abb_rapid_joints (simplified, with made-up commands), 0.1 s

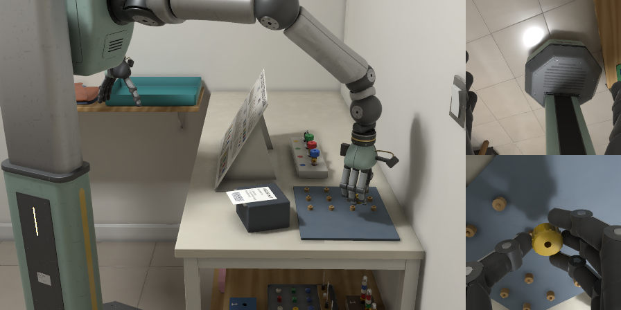R joints 59 99 -107 70 -45 19 -101, 190 -768 64, 0 0 -100, -98 18 0, 25, tips 0 -19 144, 23 13 145, 0 24 147, -23 12 144. L joints 95 36 -116 113 -67 -5 -105, 454 170 137, 0 0 -100, 0 -100 0, 126, tips 0 76 145, 23 -74 147, 0 -74 147, -23 -74 147. Torso joints 831. Base. Camera -1171 -1075 721, 83 41 -37, 44 -90 -1
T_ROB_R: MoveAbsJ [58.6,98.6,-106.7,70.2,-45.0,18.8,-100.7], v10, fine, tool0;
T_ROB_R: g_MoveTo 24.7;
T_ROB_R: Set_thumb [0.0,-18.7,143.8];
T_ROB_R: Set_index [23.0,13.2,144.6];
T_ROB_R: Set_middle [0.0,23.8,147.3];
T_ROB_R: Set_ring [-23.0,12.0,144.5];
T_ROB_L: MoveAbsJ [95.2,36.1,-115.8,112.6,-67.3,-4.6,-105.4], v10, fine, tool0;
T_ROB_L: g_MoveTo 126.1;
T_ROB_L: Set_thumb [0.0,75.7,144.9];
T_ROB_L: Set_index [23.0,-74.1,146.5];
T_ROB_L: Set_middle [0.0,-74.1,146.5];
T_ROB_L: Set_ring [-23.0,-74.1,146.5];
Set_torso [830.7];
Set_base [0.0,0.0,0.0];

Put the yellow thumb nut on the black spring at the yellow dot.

T_ROB_R: MoveAbsJ [59.1,98.5,-103.2,71.5,-48.9,16.9,-102.1], v150, fine, tool0;
T_ROB_R: g_MoveTo 10.1;
T_ROB_R: Set_thumb [0.0,-10.9,141.3];
T_ROB_R: Set_index [23.0,13.6,144.6];
T_ROB_R: Set_middle [0.0,10.4,143.6];
T_ROB_R: Set_ring [-23.0,12.3,144.3];
T_ROB_L: MoveAbsJ [95.2,36.1,-115.8,112.5,-67.2,-4.6,-105.4], v10, fine, tool0;
Set_base [-0.1,-0.1,0.0];
